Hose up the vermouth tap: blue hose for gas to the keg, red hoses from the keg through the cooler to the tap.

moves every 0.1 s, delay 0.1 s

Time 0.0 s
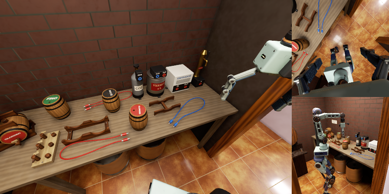C543 R584567314500600501595500469138e555503230 E518543

hold
B501500503
B503501510
B506503519
B509504529
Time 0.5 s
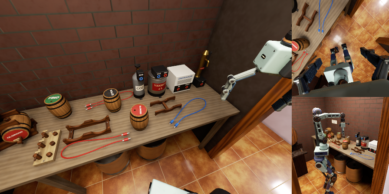C543 R584567314500600501595500469138e554503230 E518543

B512505538
B514507547
B516508554
B518509562
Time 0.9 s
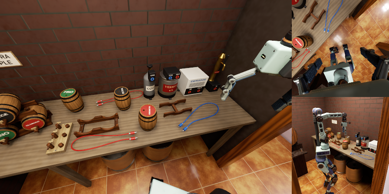C543 R584567314500600501595500469138e554503229 E518543

B520510568
B522511572
B523511577
B523512578
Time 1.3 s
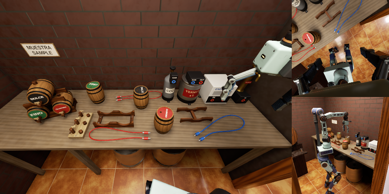C543 R584567314500600501595500469138e554503228 E518543

B523512579
B524512581
B524512579
B523511577
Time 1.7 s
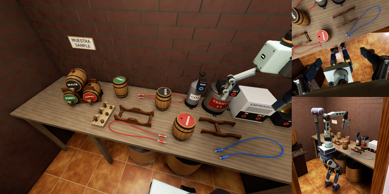C544 R584567314500600500595500469138e554503228 E518543

B522511575
B520510569
B519510563
B517508557
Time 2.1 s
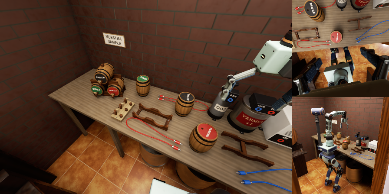C544 R584567314500600500595500469138e554503229 E518543

B515507551
B513506543
B510505534
B508503525
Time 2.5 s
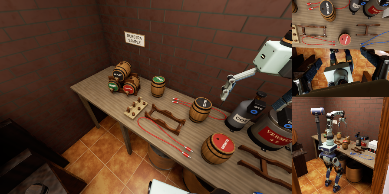C543 R584567314500600500595500469138e554503229 E518543

B504502514
hold
hold
hold
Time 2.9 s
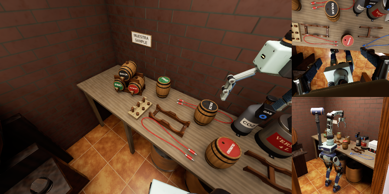C544 R584567314500600500595500469138e555503230 E518543

hold
hold
hold
E490502
E466507
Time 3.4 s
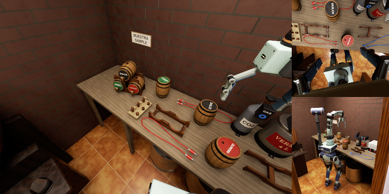C543 R584567314500600501595500469138e555503230 E518543

E432513
E401519
E381523
E379523
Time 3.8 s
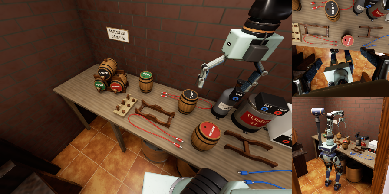C546 R562566331500600501600500492138e553502243 E505546

E394520
E425514
hold
hold
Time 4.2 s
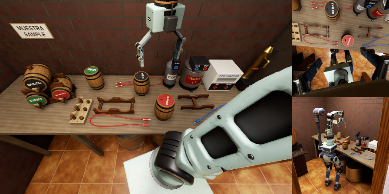C551 R509564349500600501593500538138e541500267 E478551

hold
hold
hold
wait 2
R511510499501497500494
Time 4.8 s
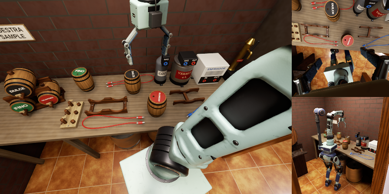C552 R502564350500600501590500543138e538500269 E474552

R523520498502493501482
R536530497502488502500
R542536497503484502473
R543540497504480503500e543518486
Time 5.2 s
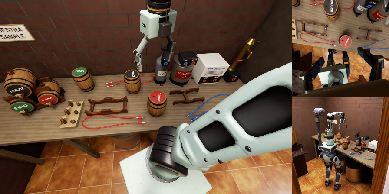C552 R511572349498600503585500552120e546502266 E474552

R543540497504478504470e545522487
R542539497504477504500e545525489
R543540497504476504472e546530490
R543540497504475504500e546534493
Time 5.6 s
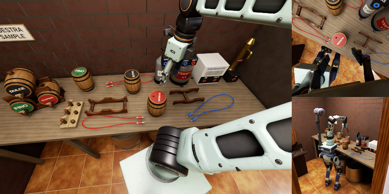C552 R530589348491599507564501577084e565512260 E474552

R542539497503474505469
R541538498502474505500
R540539498502474505475
R540540498502474505500
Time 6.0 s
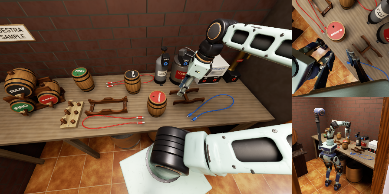C552 R548607347480598506530501595048e585528258 E474552

R540539498501474505500
R541540498500475505500e527547510
R542542499500476505500e522543512
R541542499499478504500e512525516
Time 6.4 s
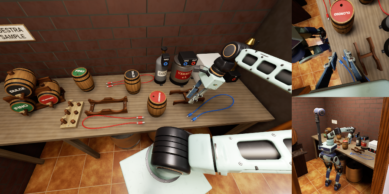C552 R565625346470595497491500600029e600549261 E474552

R539542498499480503500e505510520
R535541498499483503500e502504521
R531538498499487502500e502505519
R521530498500492500500e503508512
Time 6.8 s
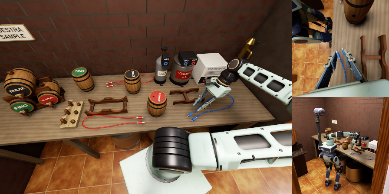C552 R582644345466593486461500592029e604558269 E474552

R512521498500495499500e501504507
R505511498e499498504
hold
hold
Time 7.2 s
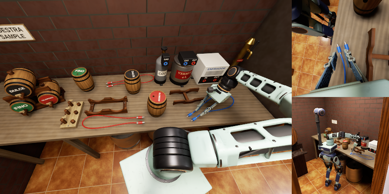C552 R588654344466592482453500588029e604561273 E474552

hold
hold
hold
R500507498
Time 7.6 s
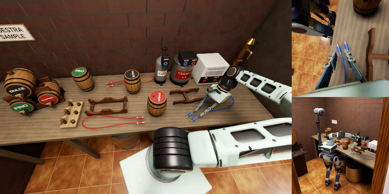C552 R588654344467593482453500588029e604560273 E474552

R499516496500501500500e500500500
R497521495501502500500e499497501
R495522494e500500501
R495521494
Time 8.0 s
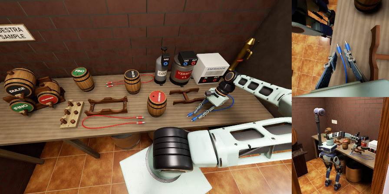C552 R587661342467593483455500589029e604560273 E474552

R495519496
R495514498
R496510499
R498505499
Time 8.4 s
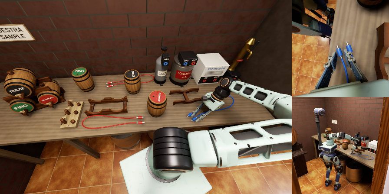C552 R585668341467593483455500589029e605563274 E474552

hold
R500501499500500500471
hold
hold
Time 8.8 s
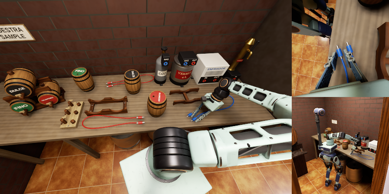C552 R585669340467593483455500589024e605563274 E474552

hold
hold
hold
hold
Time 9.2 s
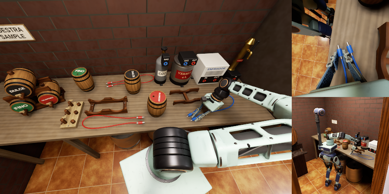C552 R585669340467593483455500589017e605563274 E474552

hold
R500486503500504500500
R500469505500509500500
R499456505500517500500
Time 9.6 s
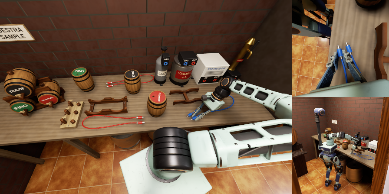C552 R585665341466593485458500591017e605562273 E474552

R499451506500524500500
R500451507500527501500
R500452507500527501500
R501452507499527501500
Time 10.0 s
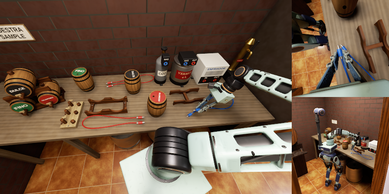C552 R585644344463593498493499600017e600549265 E474552

R501450509499528501500e476464484
R501448512500528501500
R500447515500527500500
R500447522500527500500
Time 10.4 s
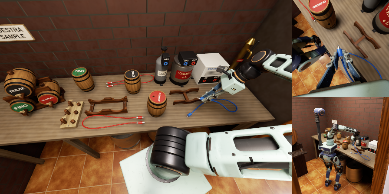C552 R585622348465593513534500594017e590534257 E474552

R497450529500526500500
R493462539500525500500
R490474549500526500500
R487492553500527501500
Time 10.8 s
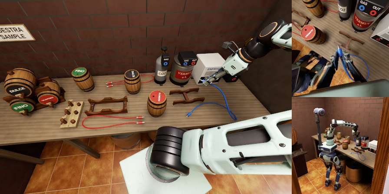C552 R583602363473593525568500573017e578521260 E474552

R485505554500528500500
R484515552501528499500
R484521549501527499500
R486524545501526499500
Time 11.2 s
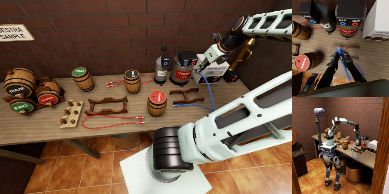C552 R577605386485593534592500540017e572516277 E474552

R488524543500524499500
R492518535500516499500e487502536
R496513525501509499500
R499507512
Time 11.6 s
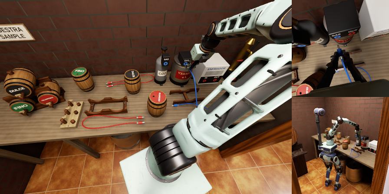C552 R572613403496593537599500512017e566515294 E474552

R500502503500501500500
hold
hold
hold
hold
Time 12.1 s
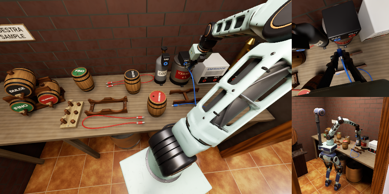C552 R572614405497593537600500509017e565516297 E474552

hold
R501501499
hold
R500500500
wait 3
R501500504
